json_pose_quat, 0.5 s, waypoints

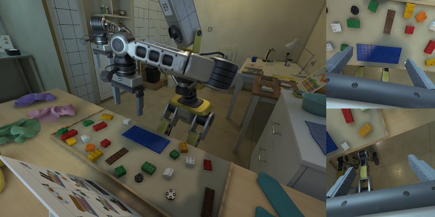R 319 -339 280, 0 0 -100, 0 -100 0, 110. L 466 25 233, 0 0 -100, 0 -100 0, 110. Base. Camera 762 407 493, -70 -53 -49, -62 78 5
{"right": {"position": [0.319, -0.339, 0.280], "rotation": [0.001, 1.000, -0.001, -0.001], "gripper": 0.110}, "left": {"position": [0.466, 0.025, 0.233], "rotation": [0.001, 1.000, 0.001, 0.000], "gripper": 0.110}, "base": [0.000, 0.000, 0.000]}

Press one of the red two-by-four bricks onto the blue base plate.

{"right": {"position": [0.318, -0.340, 0.280], "rotation": [0.000, 1.000, -0.001, 0.000]}, "left": {"position": [0.465, 0.024, 0.234], "rotation": [0.000, 1.000, 0.001, 0.000]}, "base": [0.006, 0.001, 0.130]}
